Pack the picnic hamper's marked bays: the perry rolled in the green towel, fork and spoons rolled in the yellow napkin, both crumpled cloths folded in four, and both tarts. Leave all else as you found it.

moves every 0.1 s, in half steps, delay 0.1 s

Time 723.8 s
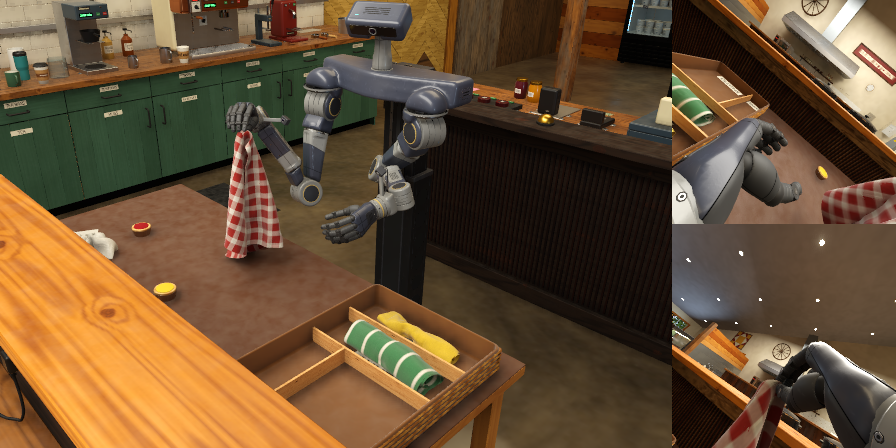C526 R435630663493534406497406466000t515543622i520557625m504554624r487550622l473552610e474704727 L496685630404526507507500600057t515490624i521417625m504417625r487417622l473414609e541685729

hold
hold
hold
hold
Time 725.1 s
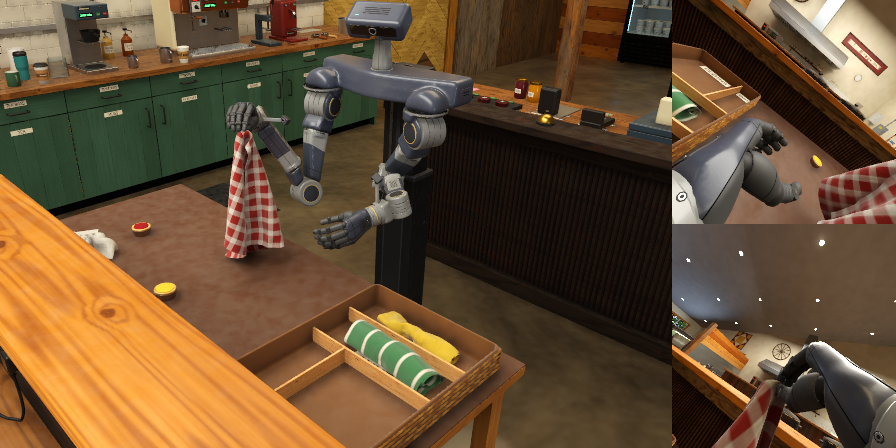C526 R435630663493534406497406466000t515543622i520557625m504554624r487550622l473552610e474704727 L489693631406526523524500597057t515490624i521417625m504417625r487417622l473414609e546693721

L454546506500530500500
L454544506498530501500
L452544506499532502500e535538431
L454544506500530500500
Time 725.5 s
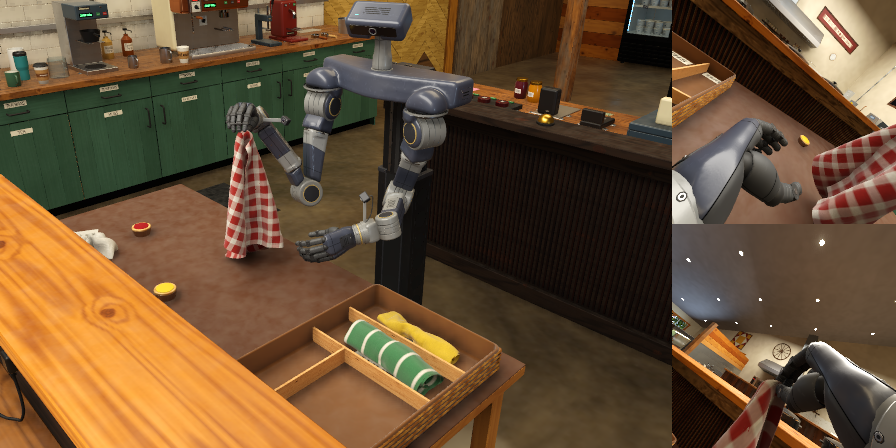C526 R435630663493534406497406466000t515543622i520557625m504554624r487550622l473552610e474704727 L479702632413526543544500590057t515490624i521417625m504417625r487417622l473414609e552701711

L459536508500522500500
L462524514500516500500
L462518520500514500500
L460518520500514500500
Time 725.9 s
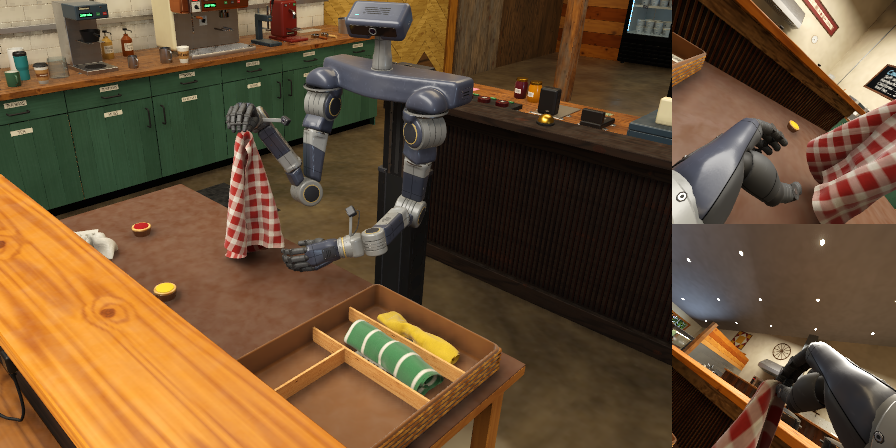C526 R435630663493534406497406466000t515543622i520557625m504554624r487550622l473552610e475704727 L470709635422526557559500581057t515490624i521417625m504417625r487417622l473414609e560706697

L462518520500514500500
L465518517500512500500
L480510510500508500500
hold
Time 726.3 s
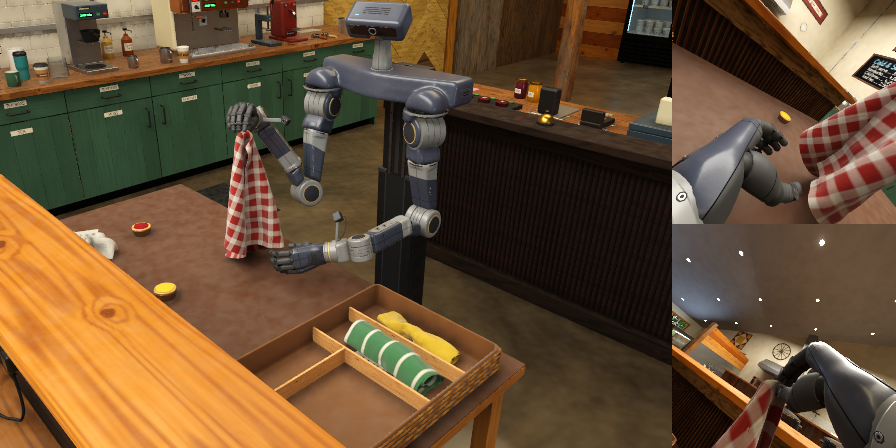C526 R435630663493534406497406466000t515543622i520557625m504554624r487550622l473552610e475704727 L462713639429526565567500574057t515490624i521417625m504417625r487417622l473414609e569708683

hold
hold
hold
hold
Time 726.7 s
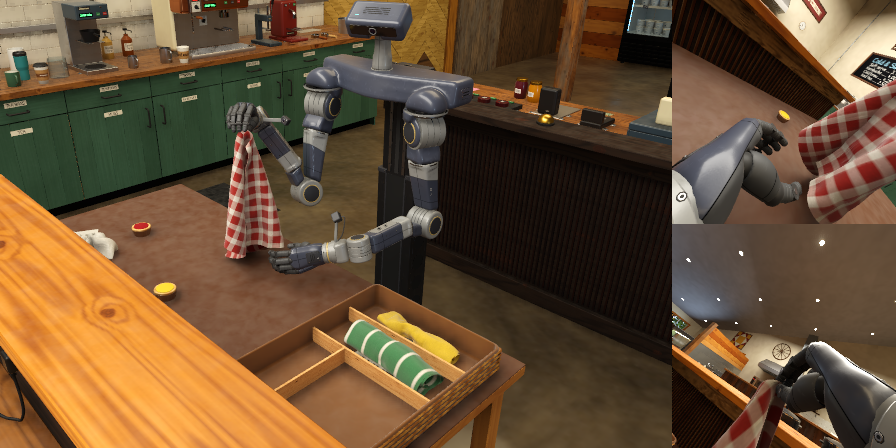C526 R435630663493534406497406466000t515543622i520557625m504554624r487550622l473552610e475704727 L462713639429526565568500574057t515490624i521417625m504417625r487417622l473414609e570708680

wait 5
L501500502
hold
R501494502 L502498501504502499500t500495500i500505500m500505500r500505500l500505500
R501482502496498501500 L500494500517506493500
R502472501494496500500 L497490497528508487500t500492500m500502500e533492421
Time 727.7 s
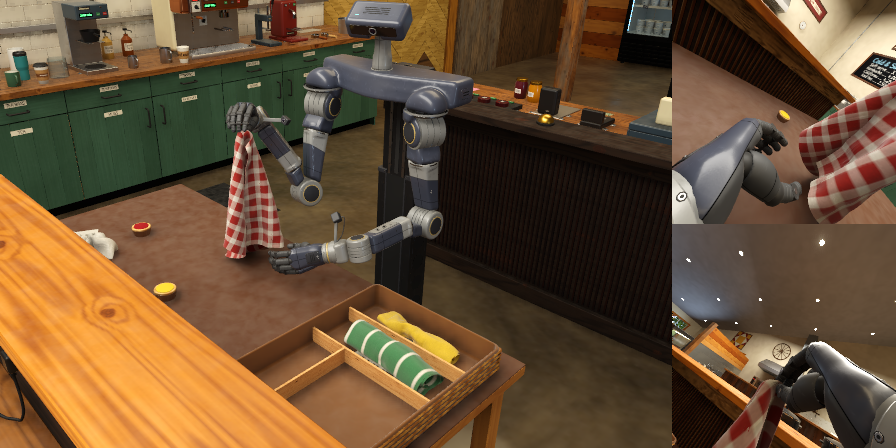C526 R435630663493534406497406466000t515543622i520557625m504554624r487550622l473552610e474703727 L462713639429525566568499573055t515489624i521418625m504418625r487418622l473416609e571708679

R502470499496496499500 L498490494529508487500t500499500m500501500e528486419
R502470501496498501500 L498490494530510489500t500494500i500504500m500503500
R501470504494498502500 L497488497530510489500t500501500i500501500m500501500
R501470504494496500500 L497488497529510487500
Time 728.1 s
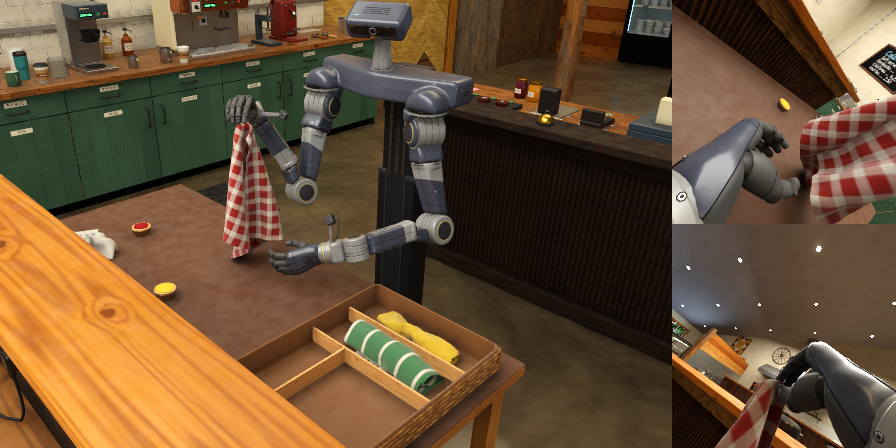C526 R435624663495531405498405469000t515543622i520557625m504554624r487550622l473552610e470701723 L461711638436516575572477566045t515483624i521423625m504422625r487422622l473419609e576706663

R501470504496496499500 L497490497529510487500i500498500
R501470502496496499500 L497490497530508489500
R501470502494496500500 L498490499530508489500
R501470504494498500500 L498490499529510487500
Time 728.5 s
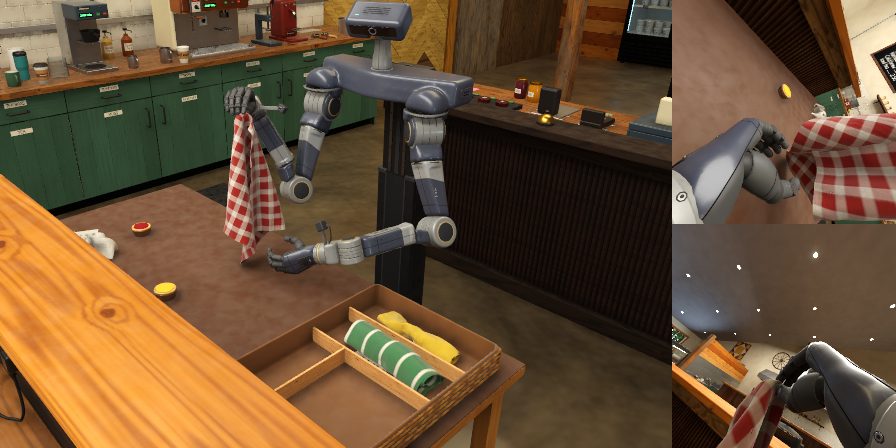C526 R435617663498527404499404473000t515543622i520557625m504554624r487550622l473552610e466698718 L460708638443503582573456552046t515484624i521422625m504422625r487422622l473419609e576702651

R501470504494498500500 L498490499529510487500
R501472502494496500500e487482477 L497490497530510489500
R501472502e487482477 L498490499530510489500
R501470502496498501500 L498490499529510487500
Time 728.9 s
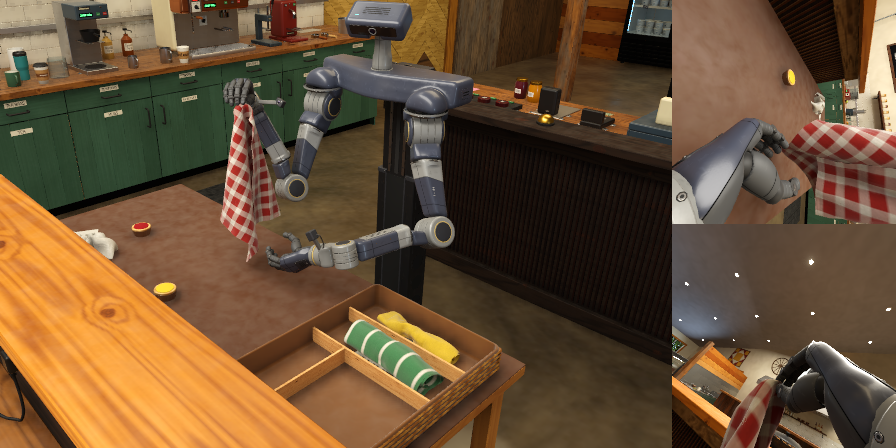C526 R435610663500523403499403477000t515543622i520557625m504554624r487550622l473552610e462693713 L459705637450486585571437531047t515484624i521422625m504422625r487422622l473419609e572698642

R503468503494496500500 L494492502528510487500
R501470504494496500500 L491494505528510489500
R501470504494498500500 L492494507530508489500
R501470504494498500500 L494494506529508487500e478484477
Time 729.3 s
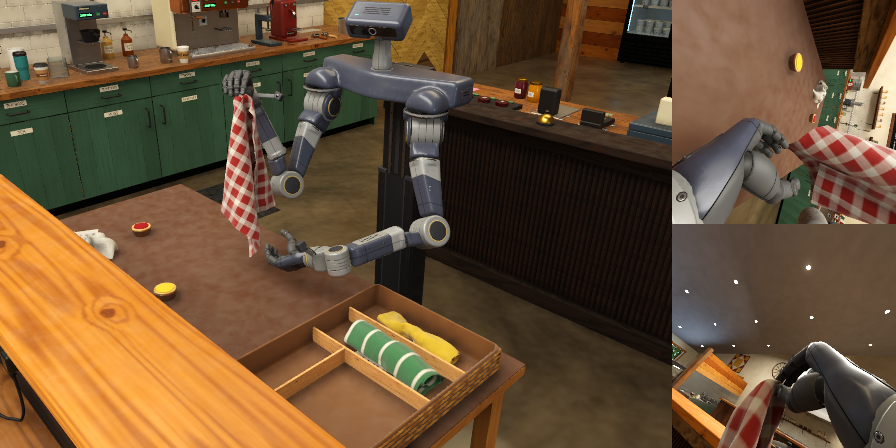C526 R435604663503520402500402480000t515543622i520557625m504554624r487550622l473552610e459690710 L458704637454473585567426513047t515484624i521422625m504422625r487422622l473419609e568696638

R501470504494496502500 L493494504529510487500
R501470502494496502500 L493494504529510487500
R501472502496496499500 L492494507529510487500
R501474504496498499500 L492494507530510489500
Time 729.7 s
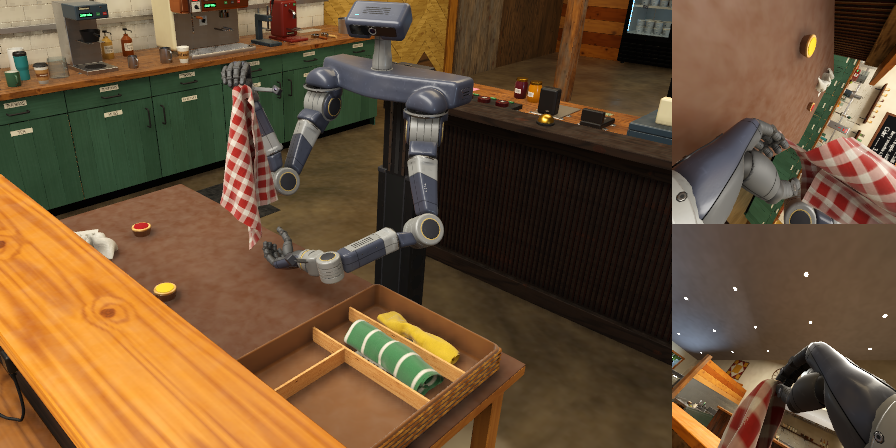C526 R435597663505515401501401485000t515543622i520557625m504554624r487550622l473552610e456686707 L456702637456458580559420490047t515484624i521422625m504422625r487422622l473419609e563693634

R503482503496498499500 L494494506530510489500
R502490501496496499500 L494494506529510487500
R502492501 L494494506529508487500
R501492502496498501500 L494494508528508489500
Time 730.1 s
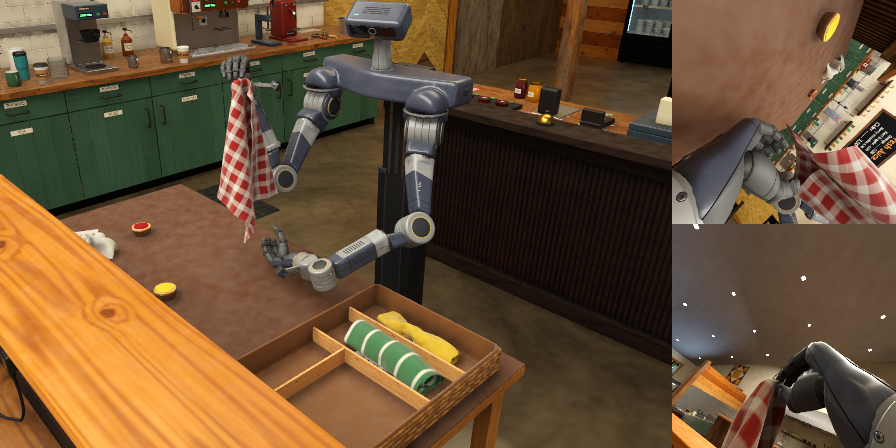C526 R435593663508512401501401488000t515543622i520557625m504554624r487550622l473552610e455683705 L454700638457443570548420464047t515484624i521422625m504422625r487422622l473419609e555691632

R501492504496496501500 L494492508528510489500
R501492504 L494494506524508491500
L497496503513504494500
hold
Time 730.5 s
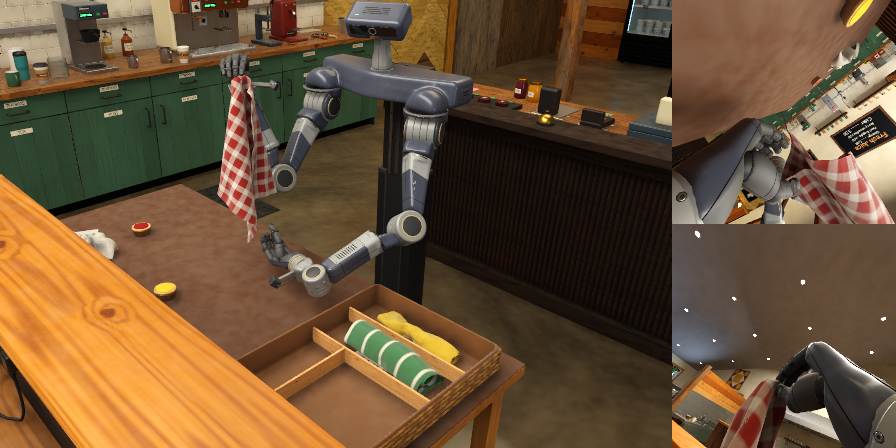C526 R435592663510511401501401489000t515543622i520557625m504554624r487550622l473552610e454683705 L452699639457434561540425447047t515484624i521422625m504422625r487422622l473419609e551690632

hold
hold
hold
hold
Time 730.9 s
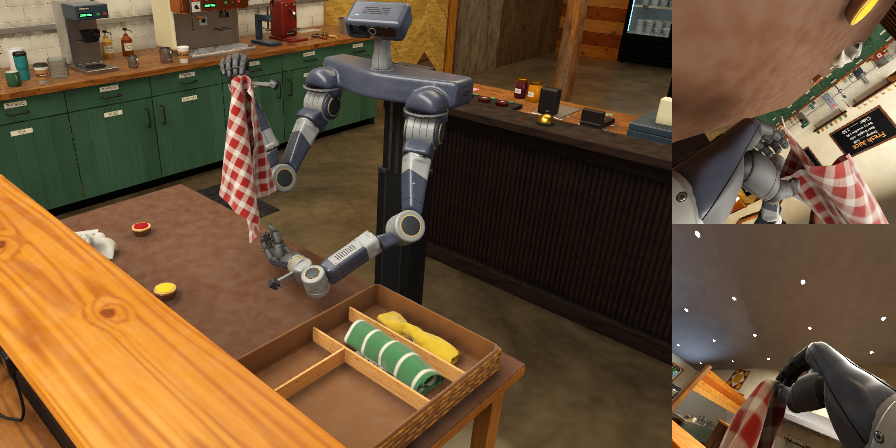C526 R435592663510511401501401489000t515543622i520557625m504554624r487550622l473552610e454683705 L452698639457433560539426446047t515484624i521422625m504422625r487422622l473419609e551690632

R501500504
hold
hold
hold
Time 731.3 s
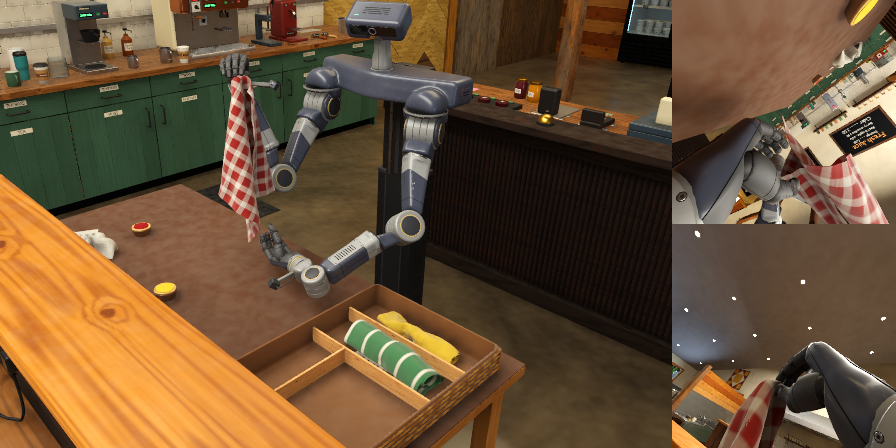C526 R435592663509511401501401489000t515543622i520557625m504554624r487550622l473552610e454683705 L452698639457433560539426446047t515484624i521422625m504422625r487422622l473419609e551690632

hold
hold
hold
hold
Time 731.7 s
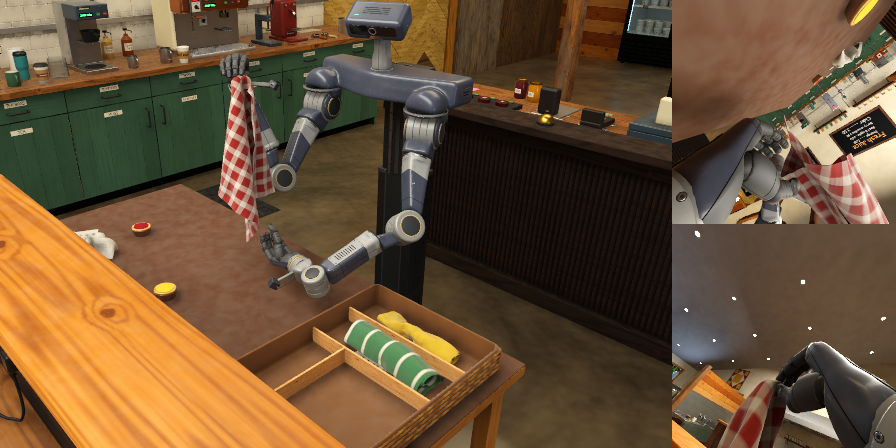C526 R435592663509511401501401489000t515543622i520557625m504554624r487550622l473552610e454683705 L452698639457433561539426446047t515484624i521422625m504422625r487422622l473419609e551690632

hold
hold
hold
hold
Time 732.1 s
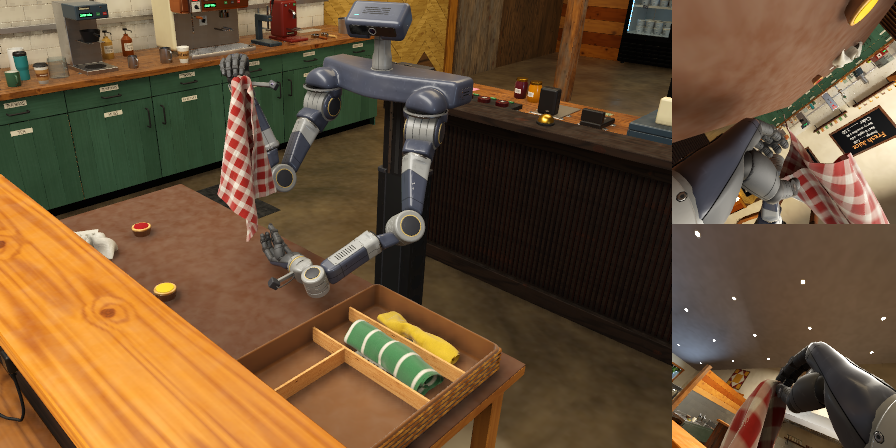C526 R435592663509511401501401489000t515543622i520557625m504554624r487550622l473552610e454683705 L452698639457433561539425446047t515484624i521422625m504422625r487422622l473419609e551690632

hold
hold
hold
hold
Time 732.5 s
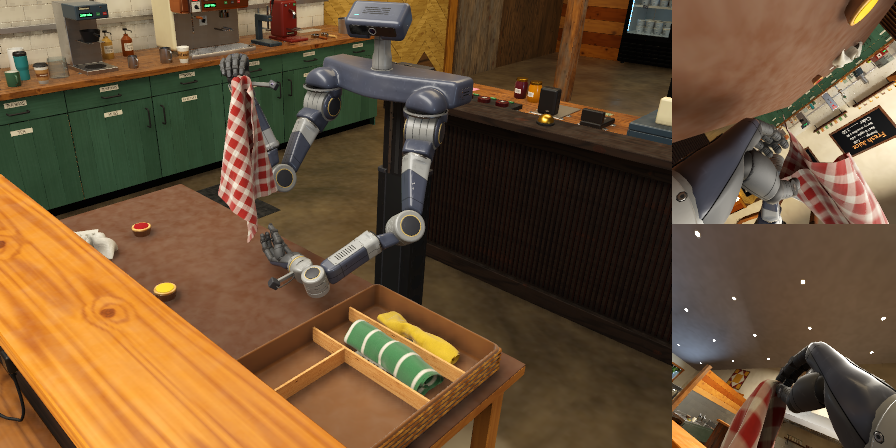C526 R435592663509511401501401489000t515543622i520557625m504554624r487550622l473552610e454683705 L452698639457433561539425446047t515484624i521422625m504422625r487422622l473419609e551690632

hold
hold
hold
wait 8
L498496520505498503500
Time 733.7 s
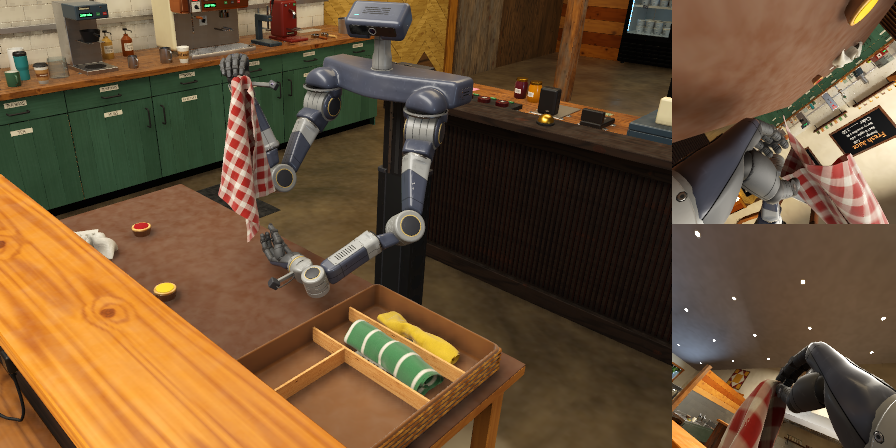C526 R435592663509511401501401489000t515543622i520557625m504554624r487550622l473552610e454683705 L452698639457433561539425446047t515484624i521422625m504422625r487422622l473419609e551690632

L495492537508494506500
L494490544509492508500e516522524
L494490544509492508500e513520523
L494492542511492507500
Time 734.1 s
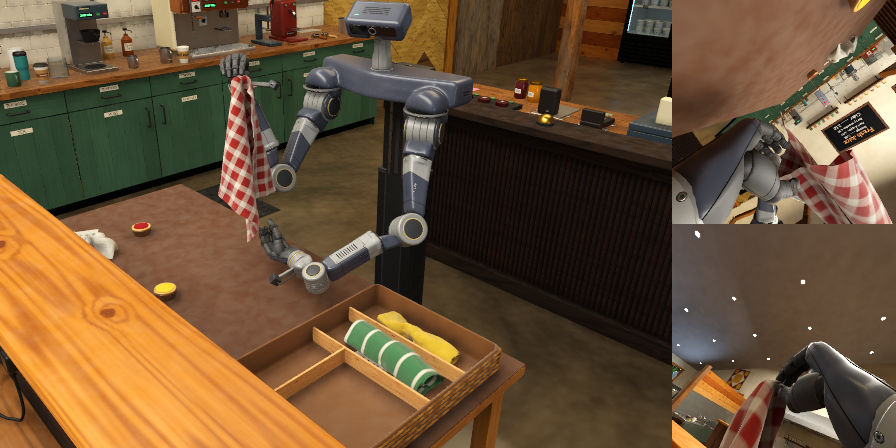C526 R435592663510511401501401489000t515543622i520557625m504554624r487550622l473552610e454683705 L451697646457428555545431444047t515484624i521422625m504422625r487422622l473419609e553694636

L491492540511494507500
L490484536506496505500
L488476531
L488472529
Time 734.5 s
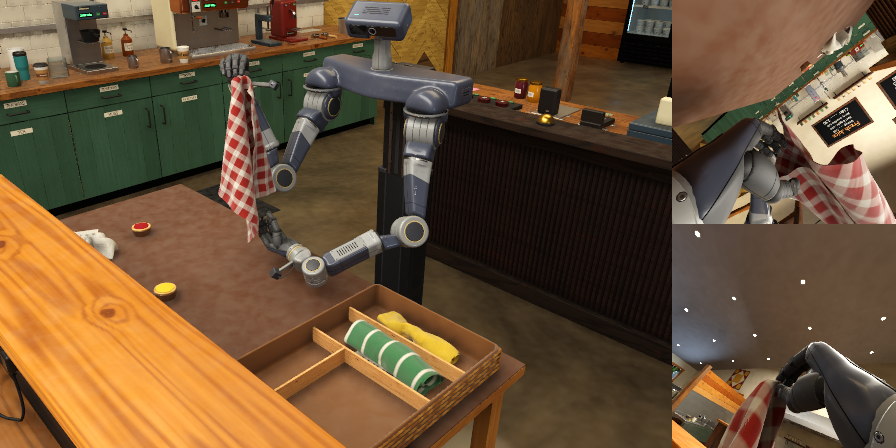C526 R435592663509511401501401489000t515543622i520557625m504554624r487550622l473552610e454683705 L448694654458423549550436442047t515484624i521422625m504422625r487422622l473419609e555698643

L488472529
L489472526
L489474526
L494484516
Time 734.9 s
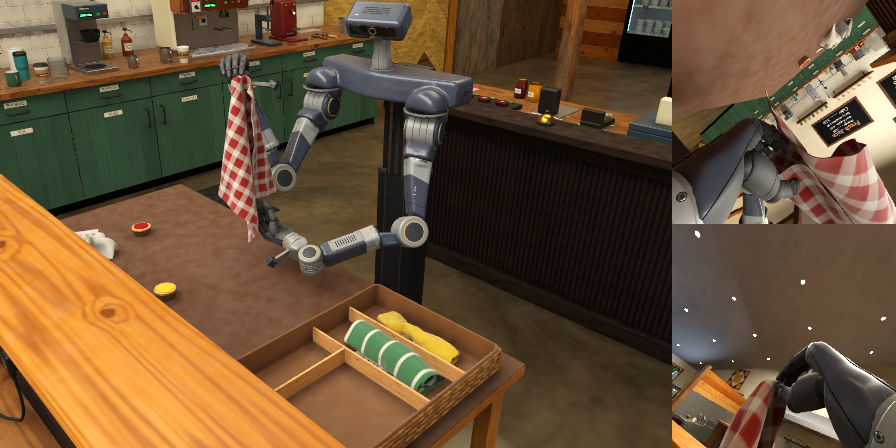C526 R435592663510511401501401489000t515543622i520557625m504554624r487550622l473552610e454683705 L445688659458423549550436442047t515484624i521422625m504422625r487422622l473419609e555699644

hold
hold
hold
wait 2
L498498499t500507500i500493500m500493500r500493500l500496500
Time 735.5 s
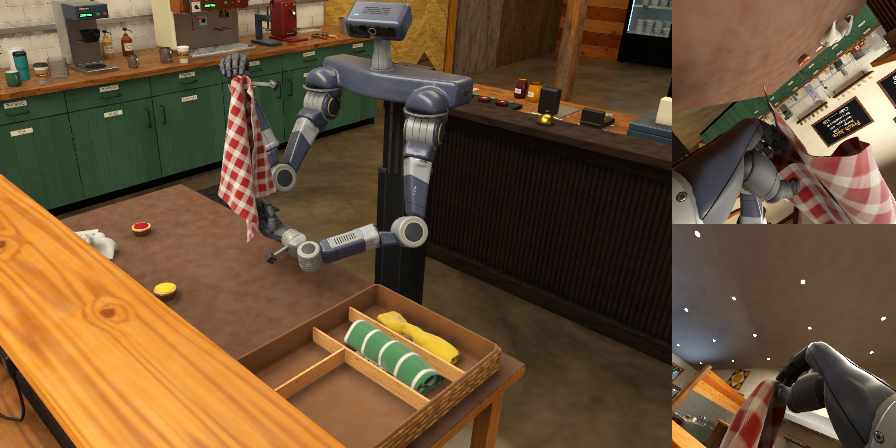C526 R435592663510511401501401489000t515543622i520557625m504554624r487550622l473552610e454683705 L445687661458423549550436442047t515484624i521422625m504422625r487422622l473419609e555699644

L496498495500498500500
L496496493500496500500i500495500m500495500r500495500
L496496493500496500500l500497500
L496496495500496500500
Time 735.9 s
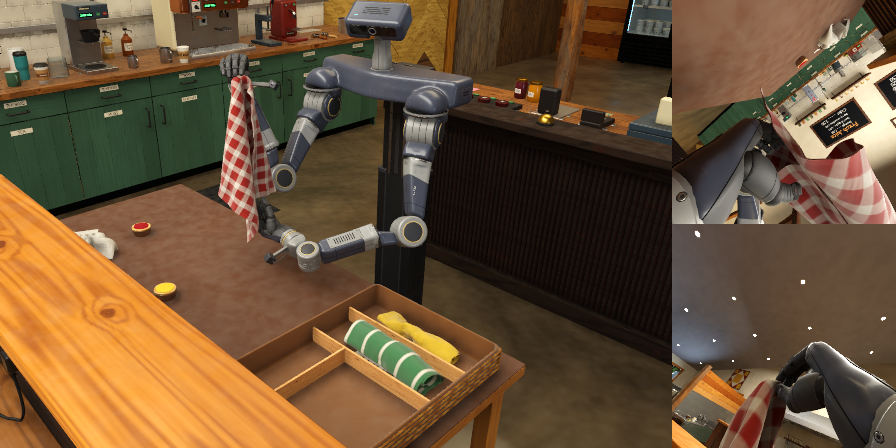C526 R435592663509511401501401489000t515543622i520557625m504554624r487550622l473552610e454683705 L443686659457423548551436443060t515490624i521416626m504416625r487415622l473415609e554698644

L496498493500496500500
L496498493
L496498495500498500500
L498498499
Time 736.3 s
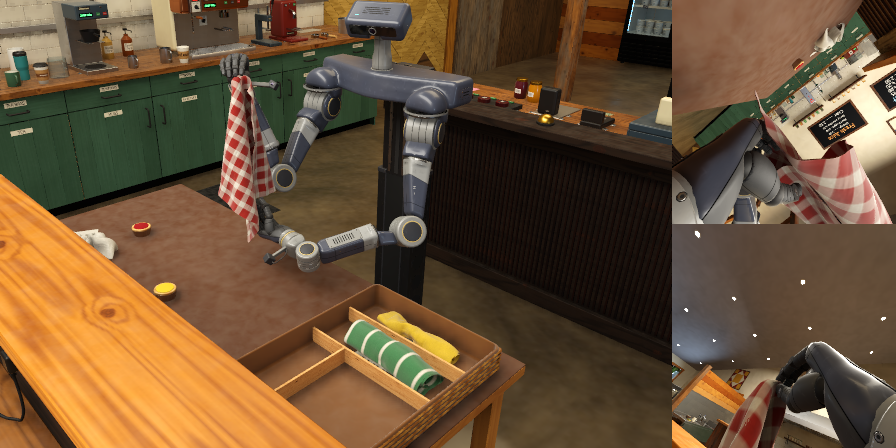C526 R435592663509511401501401489000t515543622i520557625m504554624r487550622l473552610e454683705 L442686657456423547552436444060t515491624i521416626m504416625r487415622l473413609e554698643

L500498500500498500500
hold
hold
hold
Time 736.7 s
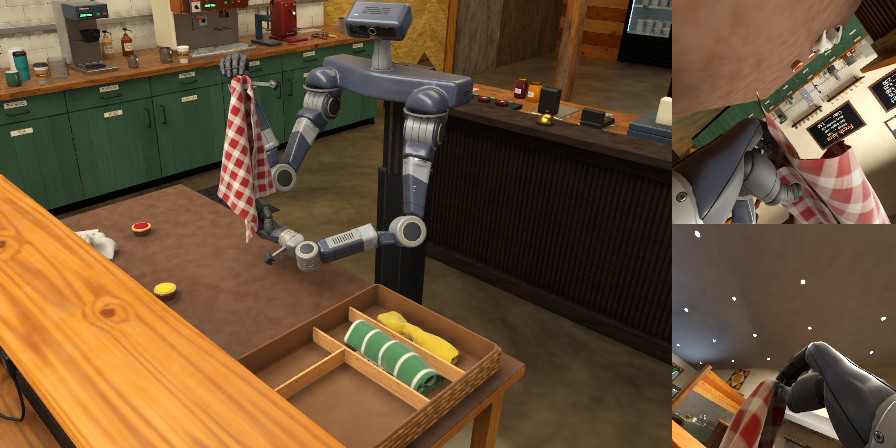C526 R435592663510511401501401489000t515543622i520557625m504554624r487550622l473552610e454683705 L442686657455423546553436444060t515491624i521416626m504416625r487415622l473413609e554698643

hold
hold
hold
hold
L501490504501500502500
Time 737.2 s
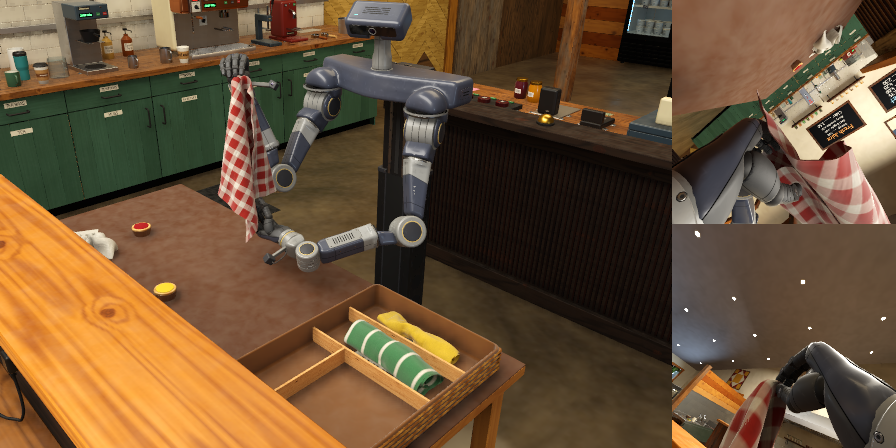C526 R435592663509511401501401489000t515543622i520557625m504554624r487550622l473552610e454683705 L442686657455423546553436444060t515491624i521416626m504416625r487415622l473413609e554698644

L499482504
L499480504501500502500e497494490
L499478502503500503500
L499478502
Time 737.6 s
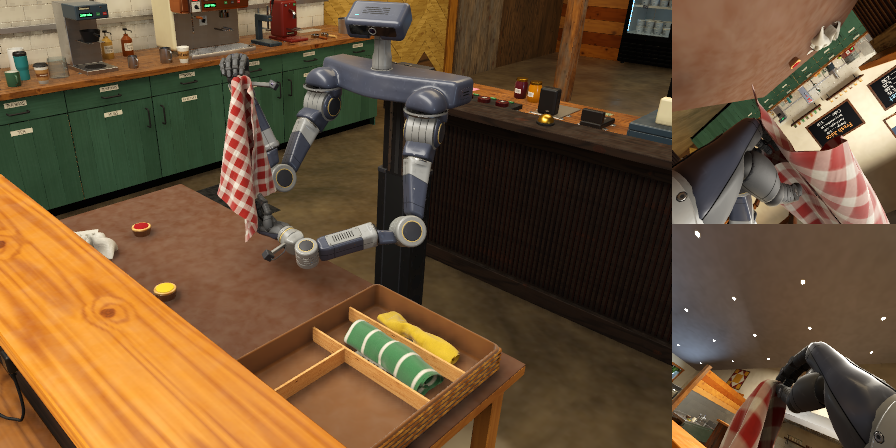C526 R435592664509511401501401489000t515543622i520557625m504554624r487550622l473552610e454683705 L441682657457422546553437444060t515491624i521416626m504416625r487415622l473413609e554698643

L499480504
L501488502501500502500
hold
hold
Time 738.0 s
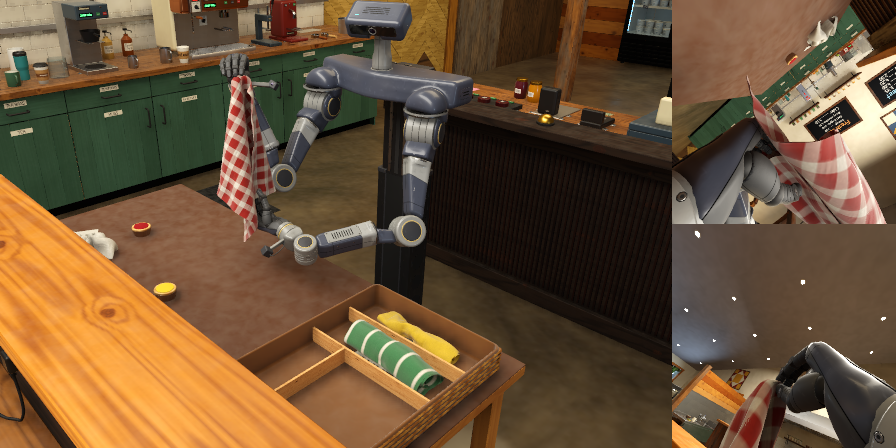C526 R435592663509511401501401489000t515543622i520557625m504554624r487550622l473552610e454683705 L441679658458421545554438443060t515491624i521416626m504416625r487415622l473413609e553697642

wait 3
Lt500493500i500506500m500507500r500507500l500507500
Lt500487500i500512500m500512500r500512500l500512500
L502498501502500501500t500488500i500512500m500512500r500512500l499511500
Lt500489500i500513500m500512500r500512500l499511500
Lt500490500i500512500m500512500r500512500l500512500
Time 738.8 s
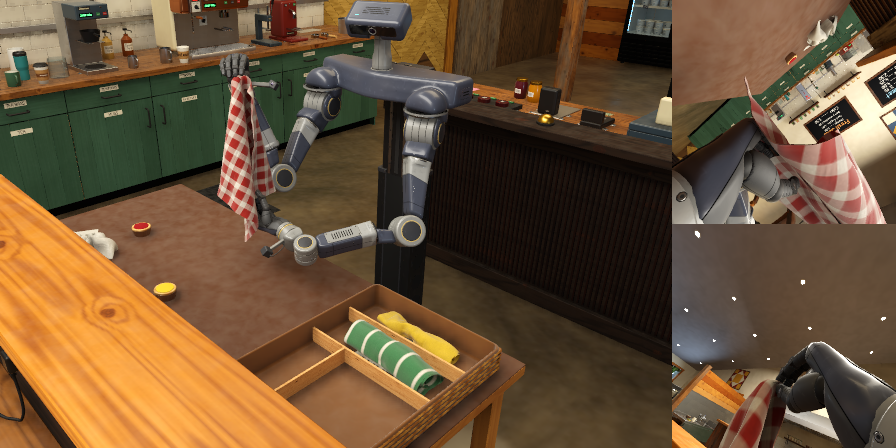C526 R435592663509511401501401489000t515543622i520557625m504554624r487550622l473552610e454683705 L441679658458421544555439442039t515480624i521426626m504426625r487426622l473424609e553697643

L502500499501500502500t500490500i500506500m500505500r500506500l500505500
Lt500497500i500505500m500505500r500505500l500505500
L500500500502500501500t500499500i500501500m500501500l500503500
Lt501490497i500508498m500505499r500508500l500508500
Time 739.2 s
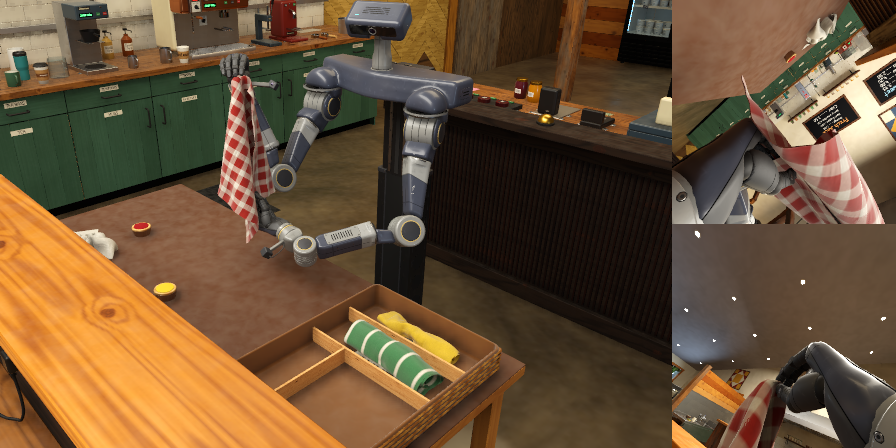C526 R435592663509511401501401489000t515543622i520557625m504554624r487550622l473552610e454683705 L441679657459420543555440442018t515470625i521437626m504436626r487436622l472434609e553698643

L502498501501500502500t502478492i499513495m500507497l500507500
L502498501501500502500t502479493i499512496
Lt501492497i500505499m500503499r500503500l500503500
L502498501502500501500t500498500i500503500
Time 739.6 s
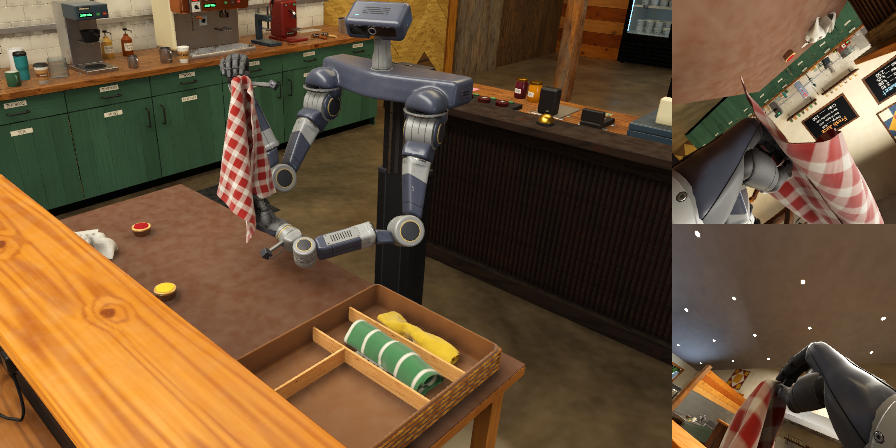C526 R435592663509511401501401489000t515543622i520557625m504554624r487550622l473552610e454683705 L441679657460419542556441441000t516458621i520445623m504443624r487444622l472442609e552698643

Lt500501501i500502500m500501501r500502500l500502500
L502500501501500502500t500502501i500501500r500502499l500502500
Lt500503501r500502500l500502500
Lt500503501r500502500l500502500
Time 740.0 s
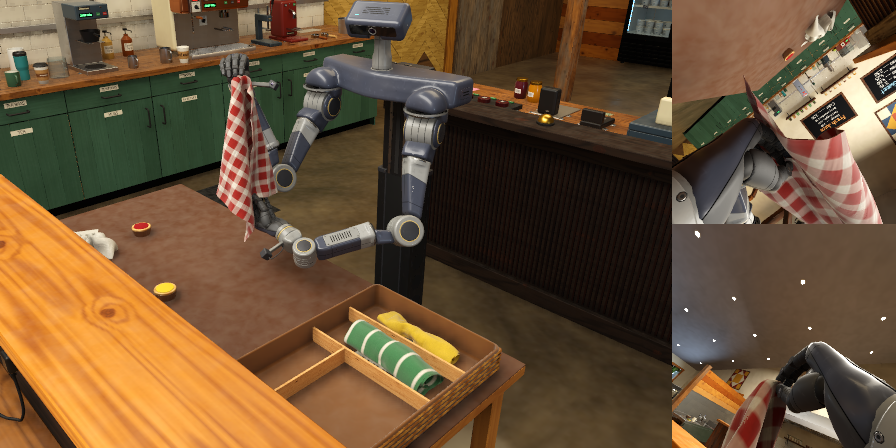C526 R435592663509511401501401489000t515543622i520557625m504554624r487550622l473552610e454683705 L441679657460418541556443441000t516459622i521445624m504443624r487446622l472444609e552698644

Lt500503501
Lt500503501i500499501
hold
Lt500502501
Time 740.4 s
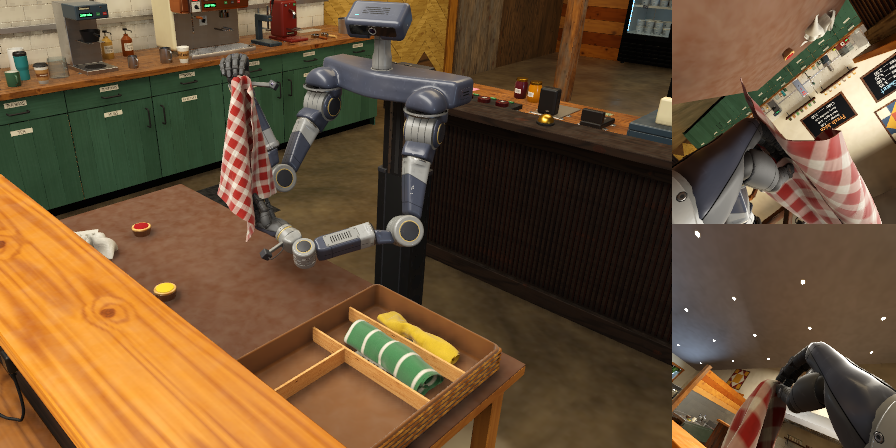C526 R435592663509511401501401489000t515543622i520557625m504554624r487550622l473552610e454683705 L441679657460418541556443441003t515463623i521445625m504444625r487448622l472446609e552698644

Lt500505501i500494500m500495501r500492499l500492500
hold
Lr500491500
Ll500496500
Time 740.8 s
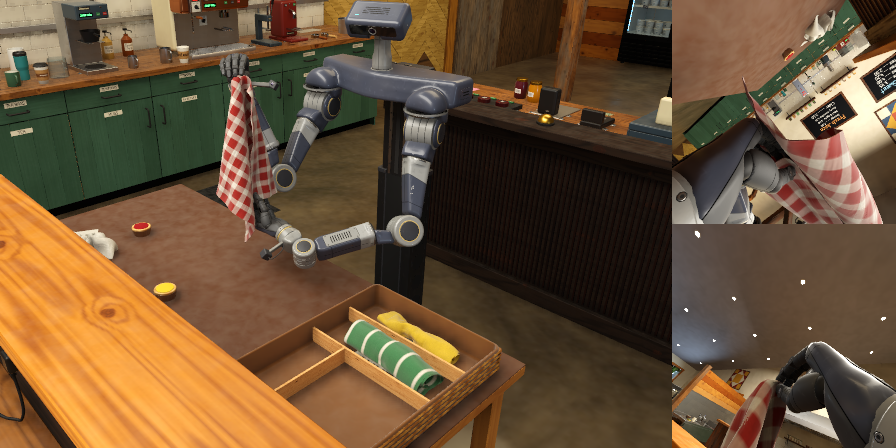C526 R435592663509511401501401489000t515543622i520557625m504554624r487550622l473552610e454683705 L441679657460418542556443441012t515467624i521440625m504440625r487442621l472440609e552698644

hold
hold
hold
hold
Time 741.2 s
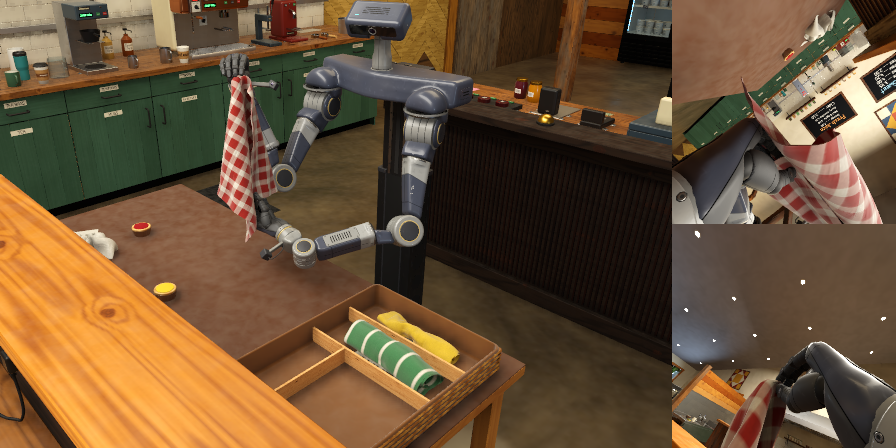C526 R435592663509511401501401489000t515543622i520557625m504554624r487550622l473552610e454683705 L441679657460418542556443441015t515468624i521438625m504439626r487438621l473436609e552698644

hold
hold
hold
hold
